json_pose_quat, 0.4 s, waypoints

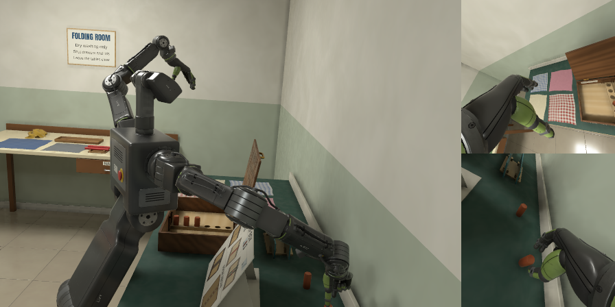R 446 -535 86, 1 0 -100, 79 61 1, 40, tips 15 19 124, 24 74 125, 6 74 125, -10 41 66, -21 39 59. L 345 475 635, 0 0 -100, -100 0 0, 96, tips 15 12 123, 21 -106 124, 4 -106 125, -13 -107 122, -28 -104 102. Base. Camera -382 -1327 777, 48 85 -23, 88 -48 6
{"right": {"position": [0.446, -0.535, 0.086], "rotation": [0.002, 0.443, 0.897, 0.004], "gripper": 0.040, "thumb": [0.015, 0.019, 0.124], "index": [0.024, 0.074, 0.125], "middle": [0.006, 0.074, 0.125], "ring": [-0.010, 0.041, 0.066], "little": [-0.021, 0.039, 0.059]}, "left": {"position": [0.345, 0.475, 0.635], "rotation": [0.001, 0.707, -0.707, 0.000], "gripper": 0.096, "thumb": [0.015, 0.012, 0.123], "index": [0.021, -0.106, 0.124], "middle": [0.004, -0.106, 0.125], "ring": [-0.013, -0.107, 0.122], "little": [-0.028, -0.104, 0.102]}, "base": [0.000, 0.000, 0.000]}

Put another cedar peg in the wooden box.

{"right": {"position": [0.445, -0.536, 0.052], "rotation": [0.002, 0.444, 0.896, 0.009], "index": [0.024, 0.075, 0.125], "ring": [-0.010, 0.041, 0.067]}, "left": {"position": [0.346, 0.475, 0.636]}}
